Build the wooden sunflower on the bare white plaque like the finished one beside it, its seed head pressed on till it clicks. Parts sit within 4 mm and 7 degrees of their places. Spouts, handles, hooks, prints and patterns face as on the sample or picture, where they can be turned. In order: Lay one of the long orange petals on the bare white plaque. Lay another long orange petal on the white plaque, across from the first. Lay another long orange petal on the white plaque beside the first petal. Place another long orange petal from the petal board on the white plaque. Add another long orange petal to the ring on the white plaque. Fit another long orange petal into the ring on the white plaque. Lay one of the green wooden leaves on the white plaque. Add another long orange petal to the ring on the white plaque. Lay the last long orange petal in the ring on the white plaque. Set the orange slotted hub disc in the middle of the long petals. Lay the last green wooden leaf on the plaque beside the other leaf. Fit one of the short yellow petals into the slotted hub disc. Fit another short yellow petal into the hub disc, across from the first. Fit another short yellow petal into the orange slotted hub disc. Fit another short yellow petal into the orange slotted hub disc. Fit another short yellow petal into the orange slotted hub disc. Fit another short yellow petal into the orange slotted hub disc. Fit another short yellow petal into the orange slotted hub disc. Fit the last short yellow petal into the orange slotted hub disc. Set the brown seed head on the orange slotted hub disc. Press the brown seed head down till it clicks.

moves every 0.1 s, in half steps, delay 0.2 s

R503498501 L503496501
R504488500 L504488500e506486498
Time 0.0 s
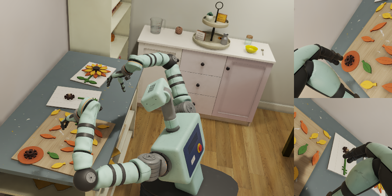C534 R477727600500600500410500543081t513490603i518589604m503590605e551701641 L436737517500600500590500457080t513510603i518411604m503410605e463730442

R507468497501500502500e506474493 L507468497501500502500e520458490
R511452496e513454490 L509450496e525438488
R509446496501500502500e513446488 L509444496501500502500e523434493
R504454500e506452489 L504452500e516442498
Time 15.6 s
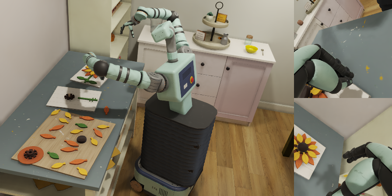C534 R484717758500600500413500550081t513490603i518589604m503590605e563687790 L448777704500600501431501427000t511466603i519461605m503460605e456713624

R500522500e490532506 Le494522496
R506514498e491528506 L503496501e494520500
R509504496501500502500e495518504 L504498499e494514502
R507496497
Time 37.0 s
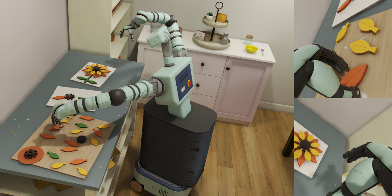C534 R484722758501600500413500550081t513490603i518589604m503590605e562695791 L399790585499600501559502420039t513487605i518435605m503435605e480726576

L503502501
L503498501503500501500
Lt500496500i500503500m500503500
L503500501500500500500t500494500i500505500m500505500
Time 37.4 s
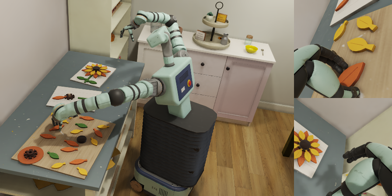C534 R484722758501600500413500550081t513490603i518589604m503590605e562695791 L399791585499600502559503420039t513487605i518435605m503435605e480726576

Li500505500m500505500
Li500505500m500505500
Lt500494500i500506500m500505500
Li500506500m500505500
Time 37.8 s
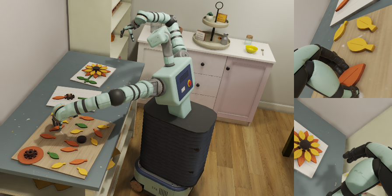C534 R484722758501600500413500550081t513490603i518589604m503590605e562695791 L399791585499600502559502420030t513484605i518441606m503441605e480727576

Lt500499500i500504500m500505500
Lt500495499i499502499m500501499
Lt501491498i499504498m500501499
L502500499
Lt501490498i500504499
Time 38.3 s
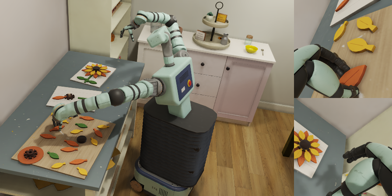C534 R484722758501600500413500550081t513490603i518589604m503590605e562695791 L399791585499600501559502420028t513485605i518444605m503443605e480727576

Lm500502500
Lt500491499
Li500505499
hold
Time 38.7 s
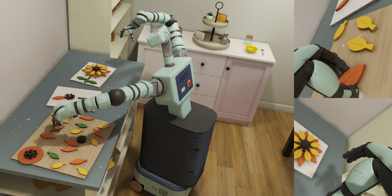C534 R484722758501600500413500550081t513490603i518589604m503590605e562695791 L399791585499600502560502420027t513484604i518444605m503443605e480727576

L501496502
L501482502
L503466503
L508466514501502502500t499494499i500504499
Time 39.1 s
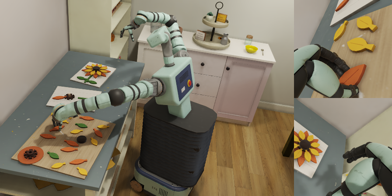C534 R484722758501600500413500550081t513490603i518589604m503590605e562695791 L399790585499600502559502420027t513483605i518444605m503443606e480726576

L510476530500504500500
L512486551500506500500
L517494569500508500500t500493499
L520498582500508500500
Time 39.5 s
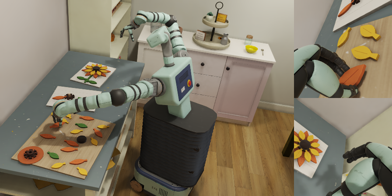C534 R484722758501600500413500550081t513490603i518589604m503590605e562695791 L400785592499600502557502418027t512484605i518444605m503443606e483725575

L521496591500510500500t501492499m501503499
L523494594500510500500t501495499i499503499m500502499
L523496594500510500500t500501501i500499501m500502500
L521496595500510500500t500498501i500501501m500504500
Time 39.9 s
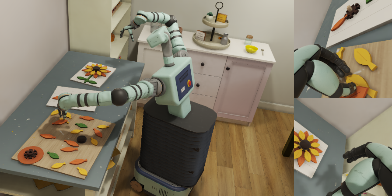C534 R484722758501600500413500550081t513490603i518589604m503590605e562695791 L404785611499600501551501414016t513476603i518448604m504446605e484724574

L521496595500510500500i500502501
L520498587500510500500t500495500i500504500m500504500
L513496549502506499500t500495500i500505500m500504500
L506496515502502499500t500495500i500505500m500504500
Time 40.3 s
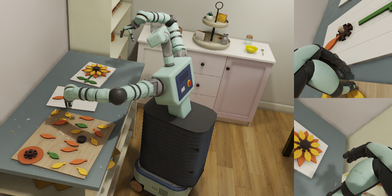C534 R484722758501600500413500550081t513490603i518589604m503590605e562695791 L408785629499600500546501411013t513475604i518449605m503449605e480724577

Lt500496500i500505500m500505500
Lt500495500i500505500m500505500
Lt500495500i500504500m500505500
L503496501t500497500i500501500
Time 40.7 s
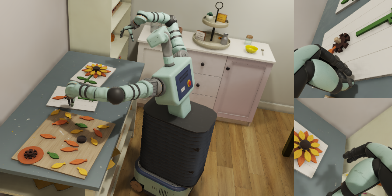C534 R484722757501600500413500550081t513490603i518589604m503590605e562695791 L409786633499600501544501410002t513469604i518455606m503454605e480724577

Lt500507502i500489502m500506495
Lt500520503i499473503m501511481
Lt500532501i497462500m502508467
Lt501532498i496467497m501500466
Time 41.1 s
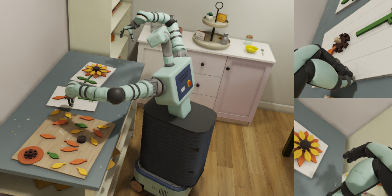C534 R484722758501600500413500550081t513490603i518589604m503590605e562695791 L409786633499600501544501410005t512474607i518448608m504464598e480724577

L503496501t501523496i496480496
Lt500515496i498486496m500496491
hold
hold
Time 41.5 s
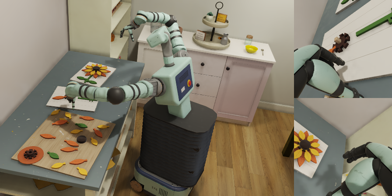C534 R484722758501600500413500550081t513490603i518589604m503590605e562695791 L409786633499600501544501410052t513506604i513418606m505464564e480724577

hold
Lt500501500
hold
hold
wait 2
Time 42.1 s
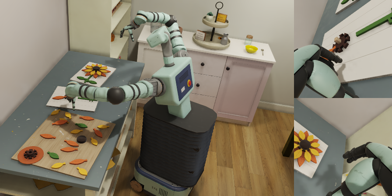C534 R484722758501600500413500550081t513490603i518589604m503590605e562695791 L409786633499600501544501410059t513511603i513413604m505464563e480724577

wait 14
L500490489500502500500t500492502i500503501
L498484473500504500500t500489499i499508499
L495482455500508500500t500486493i499512492
L491482439500510500500t500488487i500511488
L488486427500512500500t500491488i501510488
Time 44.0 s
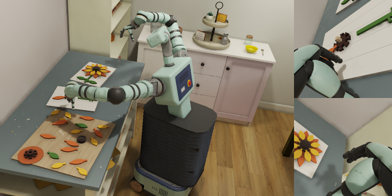C534 R484722758501600500413500550081t513490603i518589604m503590605e562695791 L408784629500600501542501409047t513501604i513420605m505464563e481724576

L487490419498512501500t500495496i500504497
L485494415498512501500t500498500i500502500m500500498
L484496418500514500500t500499498i500500498m500500499
L487496430500512500500t500497497i500502497
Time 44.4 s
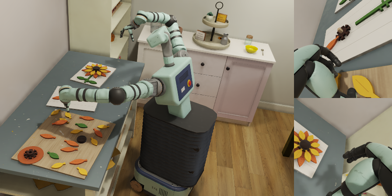C534 R484722758501600500413500550081t513490603i518589604m503590605e562695791 L405782612499600501534501406030t513490593i513431594m505464563e481724576

L492496443498510501500t500497498i500502498m500500501
L494496459
L497496477498504501500t500497499i501504499m500500499
L502496488t500499500i500501500m500499500
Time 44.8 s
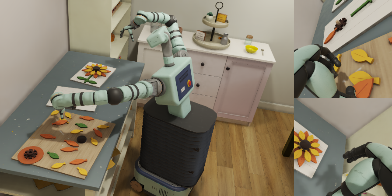C534 R484722758501600500413500550081t513490603i518589604m503590605e562695791 L402782597500600502525502403026t513487591i513433591m505464562e477727579

L503496497t500497500i500503500m500500498
Lt500501500i500499500m500500501
hold
L503498501500498500500i500499500m500500501
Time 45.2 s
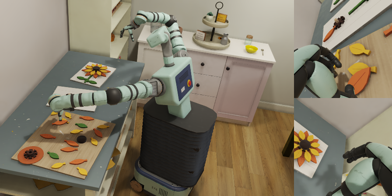C534 R484722758501600500413500550081t513490603i518589604m503590605e562695791 L401782595500600501524501403023t513486590i513435591m505464562e476727579

L500506500508496499500
L500516500516492498500
L497522499520490496500
L497524499520490496500
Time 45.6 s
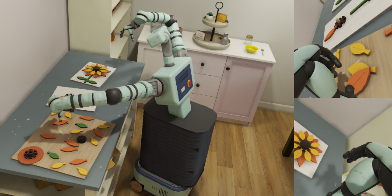C534 R484722758501600500413500550081t513490603i518589604m503590605e562695791 L401785595501600509528509405025t513487590i513435591m505464562e475728580

L500524500514492498500
L502520499508494499500
L503516501
L504514505
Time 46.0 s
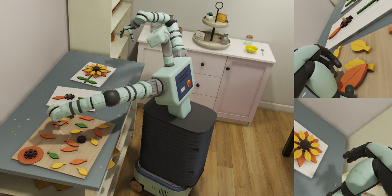C534 R484722758501600500413500550081t513490603i518589604m503590605e562695791 L400790595502598519534517407025t513487590i513435591m505464562e473732581

L504512505
L503508503
L503504503
L503502503
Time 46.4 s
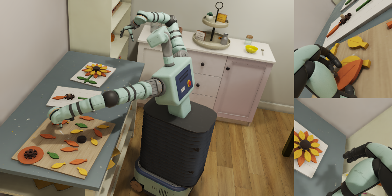C534 R484722758501600500413500550081t513490603i518589604m503590605e562695791 L400793596502598519534517407025t513487590i513435591m505464562e472733581

Lt501500500
L503500501
hold
hold
hold
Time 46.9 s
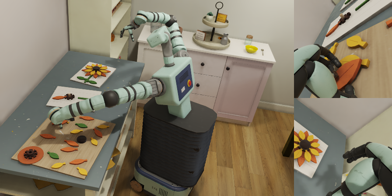C534 R484722758501600500413500550081t513490603i518589604m503590605e562695791 L400794596502598519534517407025t513487590i513435591m505464562e472733581

Lt500496500i500505500
hold
hold
Li500504501
L504500499500500500500t500498500i500504501
